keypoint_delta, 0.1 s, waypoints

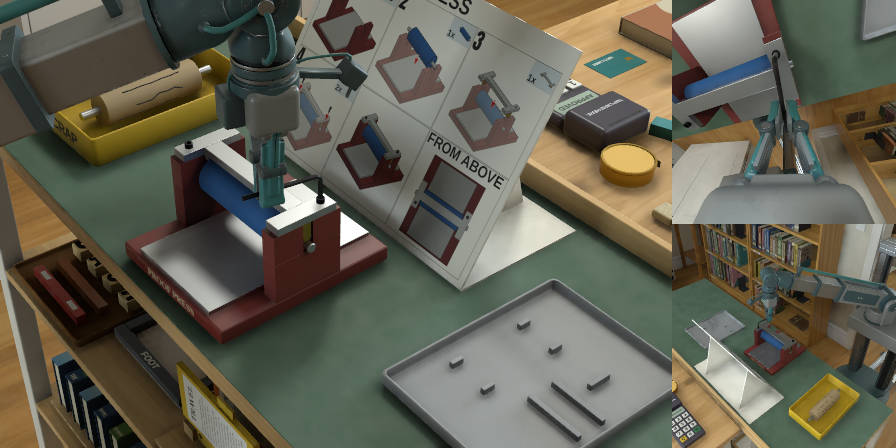R -67 669 947, 0 100 -1, 38 -1 -92, 6. Base. Camera 832, 0 60 80, 100 0 0

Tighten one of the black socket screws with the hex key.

R501501499498500496497500508 B499500500
